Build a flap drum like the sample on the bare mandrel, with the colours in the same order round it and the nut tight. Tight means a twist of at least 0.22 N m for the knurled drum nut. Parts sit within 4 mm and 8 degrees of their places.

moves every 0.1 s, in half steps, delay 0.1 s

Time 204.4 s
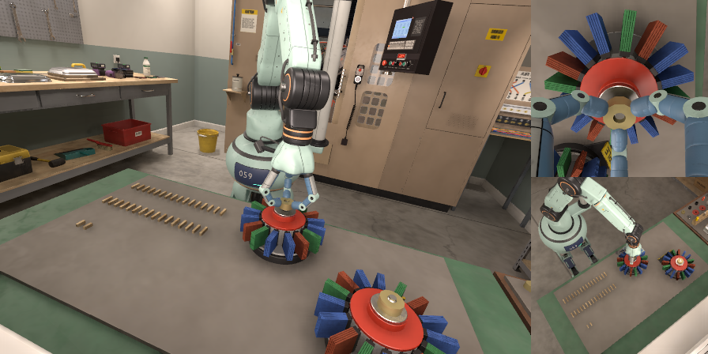C524 R518572384500600500594500533027t500478632i519510632m481511632e506454450

R500500500500616500500
R500500500500616500500
R499500499500614500500
R499500499501616501500
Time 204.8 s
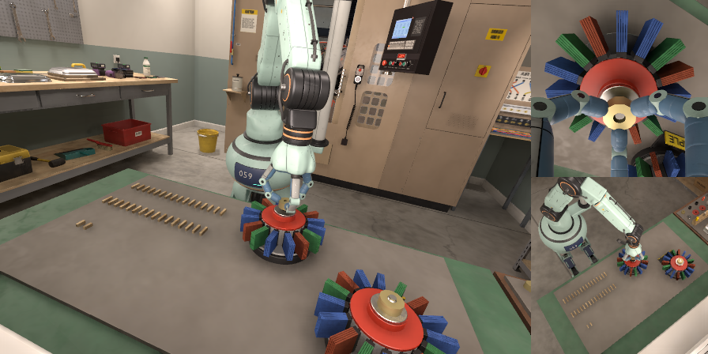C524 R518572384500600500586500450027t500478632i519511632m481511632e506455450

R499500499501616501500
R500500500500616500500
R500500500499614501500
R499498499500616500500
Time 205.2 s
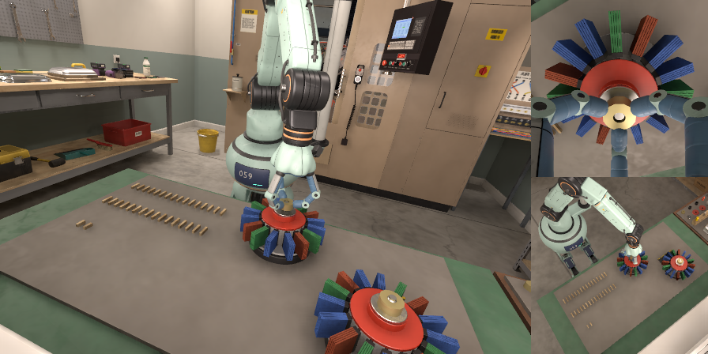C524 R518573384500600500518500402027t500478632i519510632m481511632e506455450

R499498499500616500500
R499498499500616500500
R499498499500616500500
R500498500500614503500
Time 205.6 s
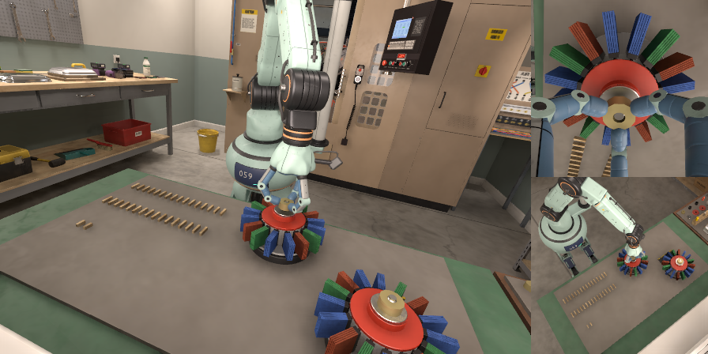C524 R518573384501600500429500430027t500478632i519510632m481510632e506455450

R500498500500614503500
R499498499500614500500
R499498499500616500500
R500498500501614501500
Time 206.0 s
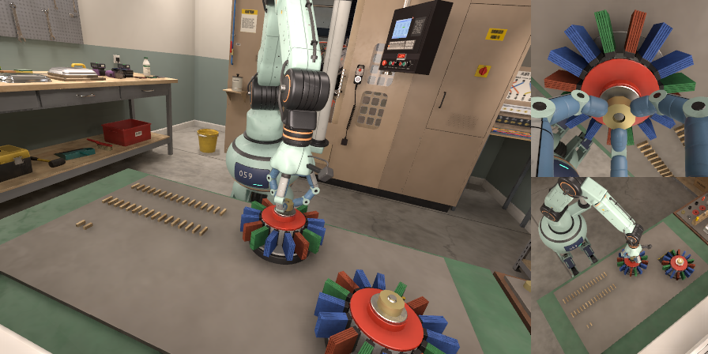C524 R518573384500600500400500508027t500478632i519510632m481510632e506455450

R500498500501610501500t500513492i481490486m519490486
R499498499499578501500t500505497i493496496m507496496
R499498499499542501500t500499500i501500500m499500500
R499498499500518500500t500496500i503501500m497501500
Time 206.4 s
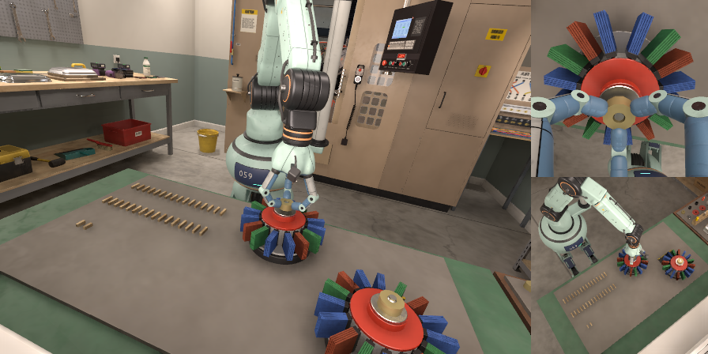C524 R518573384500600500422500562028t500477632i519510632m480511632e506455450

Rt500495500i504503500m496502500
R500500500t500495500i505503500m496503500
Rm497503500
Rt500499500i502502500m499502500
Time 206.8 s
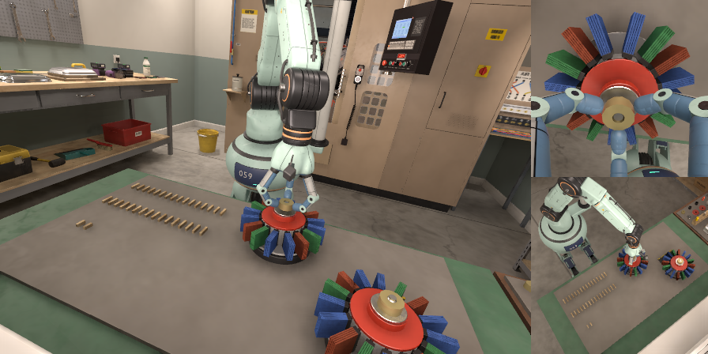C524 R518572384500600500423500564038t500472632i523513632m476513632e506455450

hold
hold
R501502501
hold
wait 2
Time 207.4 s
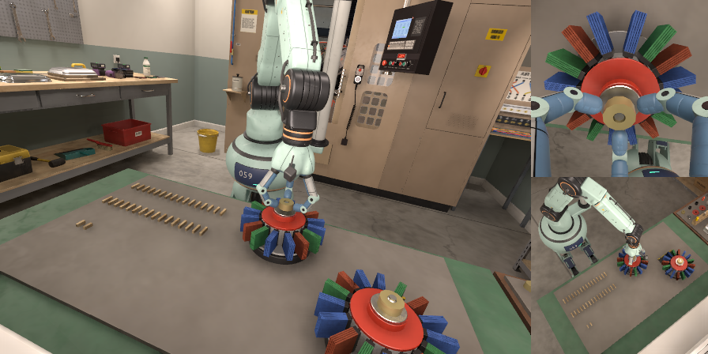C524 R518573384500600500423500564040t500472632i524514632m476514632e506455450

R500500500500454500500
R500500500500406500500
R500500500500384500500
R500500500500386500500
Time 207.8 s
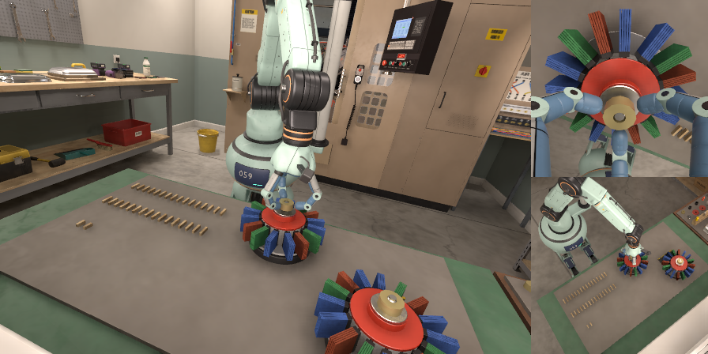C524 R518573384500600500403500525040t500472632i524514632m476514632e506455450

R500500500500384500500
R500500500501384499500
R500500500501384499500
R499500499500382500500
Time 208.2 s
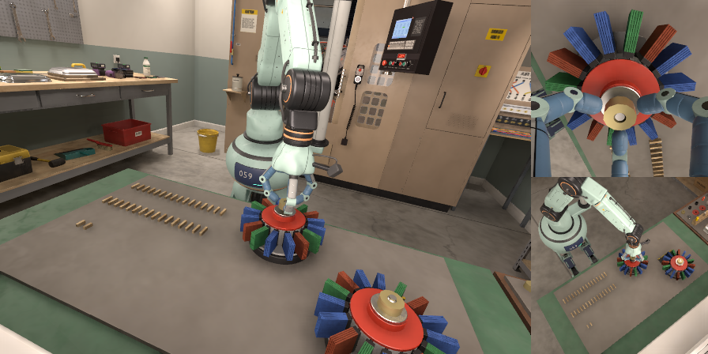C524 R519573384500600500425500434040t500472632i524514632m476514632e506455450

R500500500499382499500
R500500500500386497500
R500500500501384499500
R500500500500384500500
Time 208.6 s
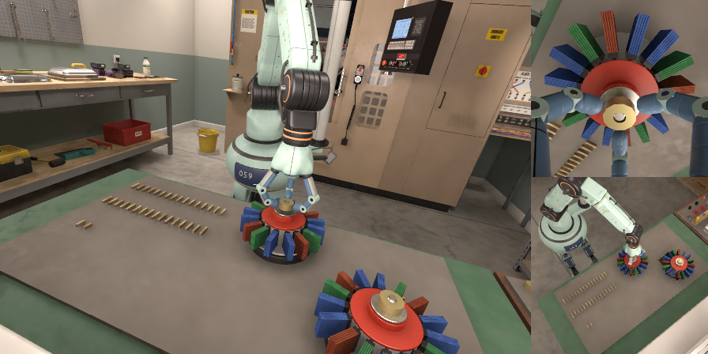C524 R518573384500600500501500400040t500472632i524514632m476514632e506455450

R500500500500382500500
R500500500500386500500
R500500500500384500500
R500500500500384500500
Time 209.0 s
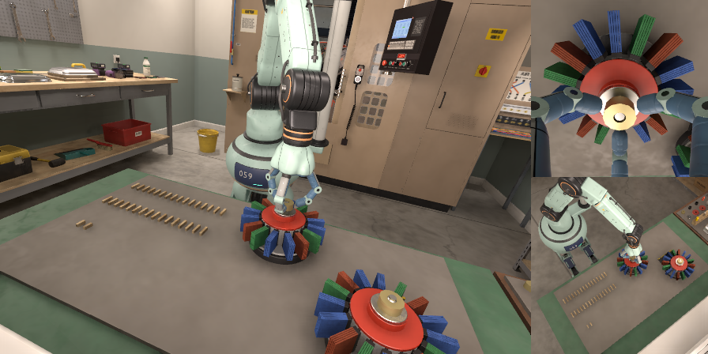C524 R518573384500600500577500436040t500472632i524514632m476514632e506455450

R500500500500384500500
R500500500501384499500
R500500500501384499500
R500500500499386499500
